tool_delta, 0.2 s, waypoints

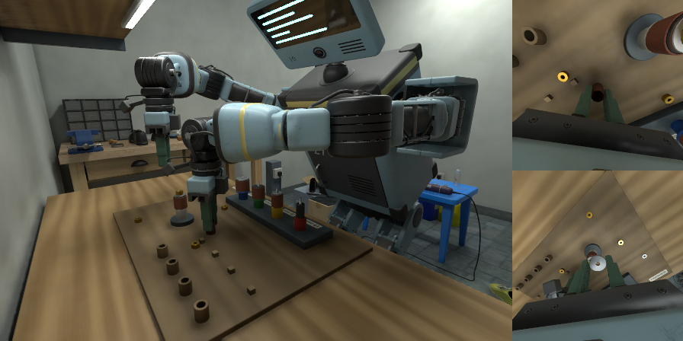R -235 136 645, -2 100 1, -12 -1 99, 29. L -114 270 560, 0 100 0, 18 0 98, 22. Base. Camera 308, -1 25 97, 100 3 0

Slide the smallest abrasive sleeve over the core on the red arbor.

R496500500500500500494 L494501479500500500495
